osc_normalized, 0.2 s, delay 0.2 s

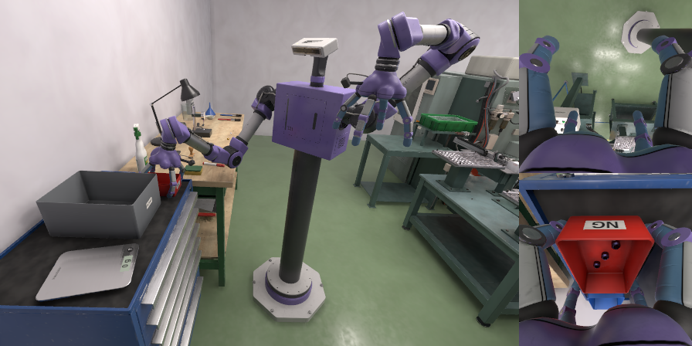R 654 -364 36, 19 -20 -96, 98 -6 20, 155, tips 0 -89 179, 84 3 179, 2 85 180, -86 -2 179. L 329 363 386, 0 0 -100, 0 -100 0, 195, tips 0 110 179, 110 0 179, 0 -110 179, -110 0 179. Camera 1136 573 610, -70 -55 -46, -64 77 5

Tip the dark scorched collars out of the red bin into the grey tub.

[0.009, 0.006, 0.242, 0.034, -0.200, -0.026, -0.43, 0.000, 0.000, 0.000, -0.001, -0.014, 0.000, 0.000, 0.000, 0.000, 0.000, 0.000, 0.000, 0.000, 0.000, 0.000, 0.000, 0.000, 0.000, -1.00, 0.000, 0.000, 0.000, 0.000, 0.000, 0.000, 0.000, 0.000, 0.000, 0.000, 0.000, 0.000]
